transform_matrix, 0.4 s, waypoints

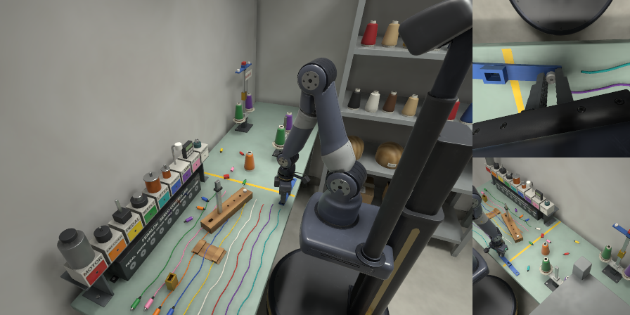R 281 -56 27, 0 0 -100, -27 96 0, 15. Base. Camera 125 785 830, 34 -75 -57, -92 -40 -2
matrix: -0.964 -0.267 0.004 0.281 -0.267 0.964 -0.001 -0.056 -0.003 -0.002 -1.000 0.027; gripper: 0.015
base: 0.000 0.000 0.000

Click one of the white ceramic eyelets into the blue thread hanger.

matrix: -0.964 -0.267 0.004 0.281 -0.267 0.964 -0.001 -0.056 -0.003 -0.002 -1.000 0.024; gripper: 0.000
